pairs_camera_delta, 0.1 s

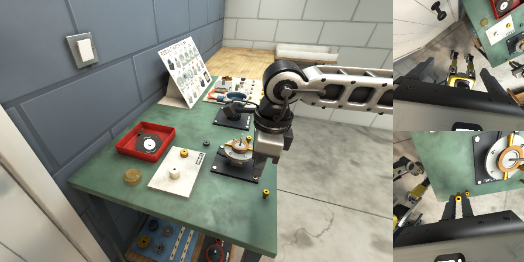R 144 86 433, 0 81 59, 29 -56 77, 14. L -267 -94 134, 0 81 59, 91 -25 34, 110. Base. Head -25 36. Camera 460, 0 -81 -59

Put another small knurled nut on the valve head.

R: position x=-4 y=-31 z=-8 rotation rx=+0.0 ry=-11.7 rz=-8.5 grip=-4 | L: position x=+0 y=+0 z=+0 | base forward=+0 left=+0 turn_left=+0.0
